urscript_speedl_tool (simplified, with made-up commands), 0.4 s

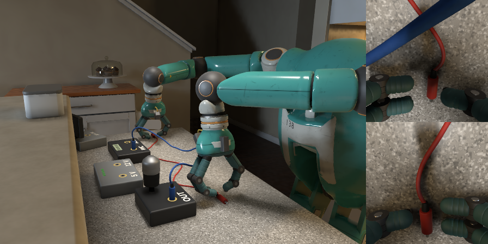R -112 338 1102, -4 99 15, -94 2 -33, 26, tips 0 -22 130, 12 21 130, -12 21 131. L 80 320 618, 7 99 -14, 90 0 44, 25, tips 0 22 129, 12 -20 131, -12 -20 131. Base. Camera 1250, 0 24 97, 100 0 0

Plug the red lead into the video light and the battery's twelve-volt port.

right: speedl(in_tool([0.000, 0.000, 0.000, 0.00, 0.00, 0.00]), a=5)
right: rq_move(201)
right: set_thumb([0.000, 0.000, 0.000])
right: set_index([0.000, -0.001, 0.002])
right: set_middle([0.000, 0.000, 0.000])
left: speedl(in_tool([0.002, 0.012, 0.011, 0.00, 0.00, 0.00]), a=5)
left: rq_move(204)
left: set_thumb([0.000, 0.000, 0.000])
left: set_index([0.000, 0.000, 0.000])
left: set_middle([0.000, 0.000, 0.000])
set_base([0.000, 0.000, 0.000])
